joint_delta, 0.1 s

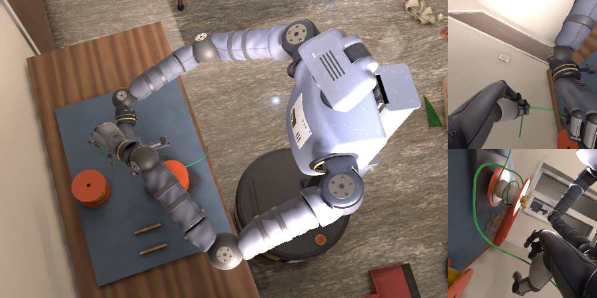R joints 59 24 -61 58 -40 62 12, 651 -6 974, 60 77 -24, -78 62 4, 37, tips 15 11 113, 15 83 114, 6 44 74, -10 40 66, -21 39 60. L joints 76 19 -68 83 53 -44 -7, 687 -52 1094, 57 -12 -81, -34 86 -37, 0, tips 16 -44 125, 24 -51 126, 7 -48 126, -10 -43 56, -22 -42 51. Torso joints 713. Base. Camera 429 506 2355, -7 -36 -93, -99 15 1

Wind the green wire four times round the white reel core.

R500500500500500500500499t501501498i500498497m500500500r500500500l500500499 Lt502475490i496514495m498512493r500500500l501501500 B500500500
